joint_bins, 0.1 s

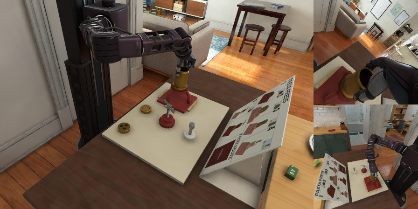R joints 107 50 -102 107 117 -55 -29, 462 -90 1014, 0 -1 -100, 20 98 -1, 60, tips 12 3 105, 20 76 105, 5 76 105, -8 34 55, -18 33 50. Torso joints 627. Base. Camera 620 -891 1449, -25 75 -61, 93 36 7

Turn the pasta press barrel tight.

123 122 134 116 136 110 101 165 128 129 128 128 127 128 128 127 128 128 128 128 128 128 128 128 128 128 128
